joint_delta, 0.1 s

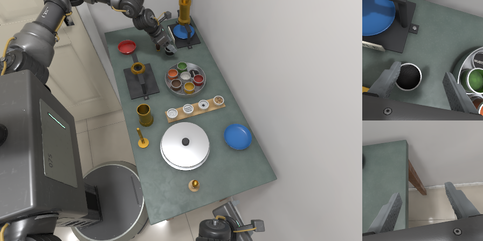R joints 92 59 -84 123 -72 -28 -38, 571 -339 997, 64 7 -77, 10 -99 0, 70. L joints 106 64 -115 99 -50 -14 -58, 614 476 944, 56 0 -83, 0 -100 0, 69. Torso joints 705. Base. Camera 368 -295 1697, 17 42 -89, 94 -34 2

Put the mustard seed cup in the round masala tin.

R500500500499501500499500 L487532497472544551391500 B500500500
